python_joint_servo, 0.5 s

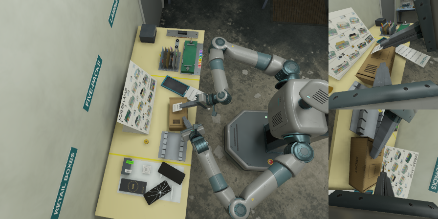R joints 96 22 -86 121 -142 97 1, 681 -20 152, 87 4 -50, 50 3 87, 0. L joints 90 45 -82 108 -86 43 -3, 667 50 110, 34 -74 -58, -91 -42 0, 0. Torso joints 502. Base. Camera 673 433 1360, 9 -33 -94, -99 -7 -7
right.servo_j([1.681, 0.383, -1.504, 2.114, -2.484, 1.690, 0.021])
right.gripper.move(0.000)
left.servo_j([1.565, 0.794, -1.433, 1.893, -1.497, 0.751, -0.049])
left.gripper.move(0.000)
torso.move(0.502)
base.move(0.000, 0.000, 0.000)

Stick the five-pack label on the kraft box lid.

right.servo_j([1.680, 0.383, -1.504, 2.116, -2.485, 1.692, 0.022])
left.servo_j([1.597, 0.746, -1.424, 1.829, -1.470, 0.796, -0.066])
